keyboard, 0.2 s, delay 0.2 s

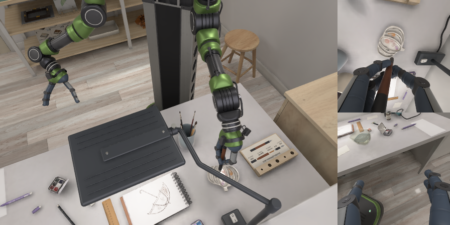R -527 828 701, 7 67 -74, -100 3 -7, 126, tips 0 -75 146, 12 74 147, -12 74 147. L 178 783 368, -9 96 -25, 43 -19 -88, 0, tips 0 4 144, 12 -14 147, -12 0 144. Base. Camera 922, -2 80 60, 100 3 0

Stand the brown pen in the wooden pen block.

L> d46 w8 i2 q7
